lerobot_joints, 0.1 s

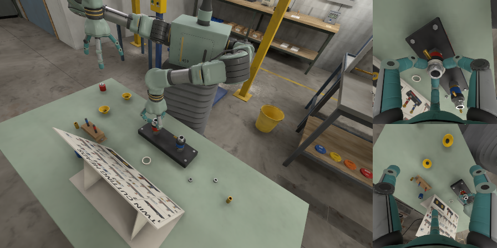R joints 122 69 -89 121 -119 142 91, 345 -351 310, 0 0 -100, 0 100 0, 142, tips 0 -82 147, 71 41 147, -71 41 147. L joints 104 1 -113 97 -99 78 -130, 427 -69 92, 0 -1 -100, -95 32 0, 34, tips 0 25 132, 21 -12 132, -22 -12 131. Torso joints 353. Base. Camera 955 161 685, -70 -11 -71, -29 95 13
{"right_j1.pos": 121.9, "right_j2.pos": 68.9, "right_j3.pos": -89.1, "right_j4.pos": 120.5, "right_j5.pos": -119.2, "right_j6.pos": 141.9, "right_j7.pos": 91.0, "right_grip.pos": 100, "right_thumb_x.pos": 0.0, "right_thumb_y.pos": -81.8, "right_thumb_z.pos": 146.7, "right_index_x.pos": 70.7, "right_index_y.pos": 40.8, "right_index_z.pos": 146.7, "right_middle_x.pos": -70.7, "right_middle_y.pos": 40.8, "right_middle_z.pos": 146.7, "left_j1.pos": 104.3, "left_j2.pos": 0.6, "left_j3.pos": -112.8, "left_j4.pos": 96.7, "left_j5.pos": -99.3, "left_j6.pos": 77.9, "left_j7.pos": -130.4, "left_grip.pos": 24, "left_thumb_x.pos": 0.0, "left_thumb_y.pos": 25.4, "left_thumb_z.pos": 131.8, "left_index_x.pos": 20.6, "left_index_y.pos": -11.9, "left_index_z.pos": 131.5, "left_middle_x.pos": -22.2, "left_middle_y.pos": -11.9, "left_middle_z.pos": 131.4, "t1.pos": 352.8, "forward.pos": 0.0, "left.pos": 0.0, "turn_left.pos": 0.0}

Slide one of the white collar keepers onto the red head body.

{"right_j1.pos": 121.9, "right_j2.pos": 68.9, "right_j3.pos": -89.1, "right_j4.pos": 120.5, "right_j5.pos": -119.2, "right_j6.pos": 141.9, "right_j7.pos": 91.0, "right_grip.pos": 100, "right_thumb_x.pos": 0.0, "right_thumb_y.pos": -81.8, "right_thumb_z.pos": 146.7, "right_index_x.pos": 70.7, "right_index_y.pos": 40.8, "right_index_z.pos": 146.8, "right_middle_x.pos": -70.7, "right_middle_y.pos": 40.8, "right_middle_z.pos": 146.8, "left_j1.pos": 104.3, "left_j2.pos": 0.6, "left_j3.pos": -112.8, "left_j4.pos": 96.9, "left_j5.pos": -99.4, "left_j6.pos": 77.9, "left_j7.pos": -130.2, "left_grip.pos": 14, "left_thumb_x.pos": 0.0, "left_thumb_y.pos": 25.4, "left_thumb_z.pos": 131.3, "left_index_x.pos": 20.1, "left_index_y.pos": -11.4, "left_index_z.pos": 131.0, "left_middle_x.pos": -21.7, "left_middle_y.pos": -11.4, "left_middle_z.pos": 130.9, "t1.pos": 352.8, "forward.pos": -0.1, "left.pos": -0.1, "turn_left.pos": 0.0}
